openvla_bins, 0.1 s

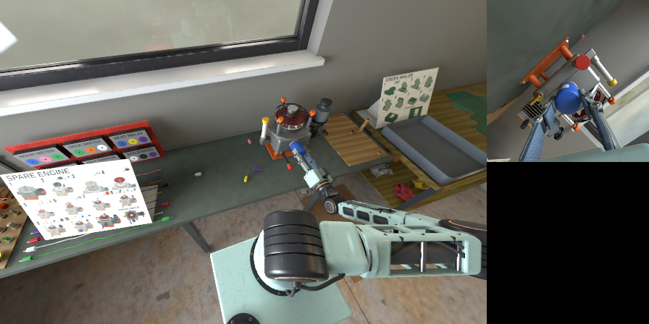R 280 -42 848, -30 -76 58, -86 -6 -51, 51. Base. Camera 1539, 0 -61 -79

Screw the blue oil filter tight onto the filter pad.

128 128 128 117 98 151 77 128 128 128
